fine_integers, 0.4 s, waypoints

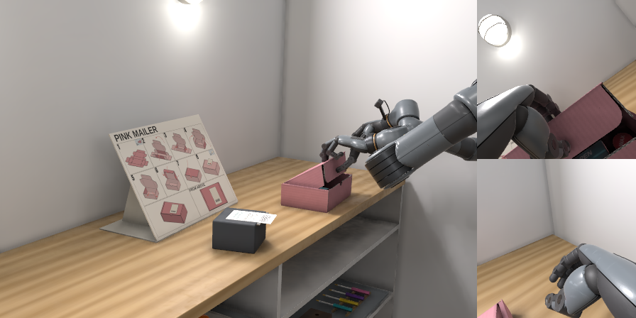R 579 -208 998, 56 37 -74, 55 -83 0, 18, tips 17 29 124, 25 64 125, 6 64 124, -14 64 121. L 567 -8 978, 57 3 -82, -82 -5 -57, 37, tips 17 -20 123, 26 -73 125, 6 -73 124, -13 -40 67. Base. Camera -142 1747 1406, 50 -84 -22, -85 -52 2
57948,-20786,99783,-26350,-7958,-10227,1843,1655,2914,12358,2507,6430,12492,560,6384,12450,-1410,6389,12069,56741,-755,97821,-19297,18096,-5656,3655,1665,-2023,12341,2594,-7341,12487,560,-7316,12434,-1311,-4028,6675,0,0,0

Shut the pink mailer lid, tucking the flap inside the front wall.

58056,-20799,99772,-26350,-7953,-10219,1830,1651,2923,12358,2497,6467,12498,560,6388,12447,-1426,6351,12086,55965,-829,95193,-17865,16907,-7153,3544,1670,-2120,12342,2592,-7327,12404,560,-7286,12432,-1330,-4026,6686,-3,0,2
